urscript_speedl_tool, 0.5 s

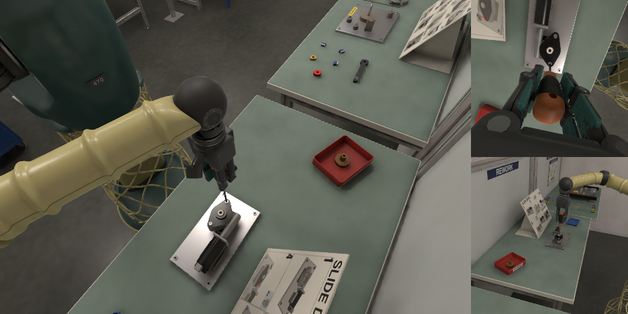R -77 532 313, 1 100 0, -76 1 65, 30. Camera 746, -6 83 56, 100 8 0

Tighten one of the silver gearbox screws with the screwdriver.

speedl(in_tool([-0.004, 0.000, -0.014, 0.00, 0.01, -1.15]), a=5)
rq_move(207)
